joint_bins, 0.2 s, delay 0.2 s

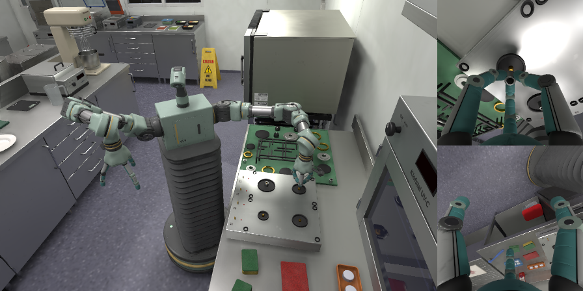R joints -22 134 38 96 -87 113 83, 416 -346 352, 0 0 -100, 0 100 0, 142, tips 0 -82 147, 71 41 147, -71 41 147. L joints 98 59 -96 84 -122 112 -52, 521 423 121, 0 0 -100, 76 -65 0, 14, tips 0 15 146, 13 -7 146, -13 -7 146. Torso joints 394. Base. Camera 1297 -248 1080, -76 26 -60, 35 93 -5

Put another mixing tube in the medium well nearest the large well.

128 128 128 128 128 128 128 255 128 128 128 128 128 128 128 128 128 124 128 129 128 128 123 130 1 128 128 128 128 128 128 128 128 128 128 128 128 128
